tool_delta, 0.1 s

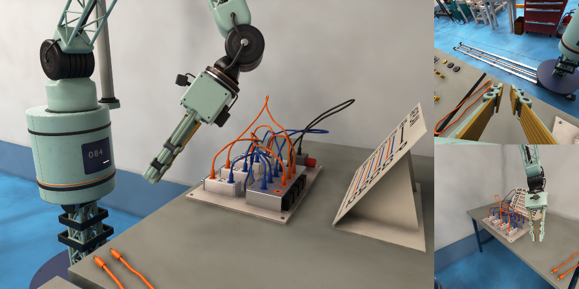R -139 260 657, -59 79 -16, 7 25 97, 22. Base. Camera 1208, 0 29 96, 100 0 0

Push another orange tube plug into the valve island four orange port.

R501478511491514509526 B500500500
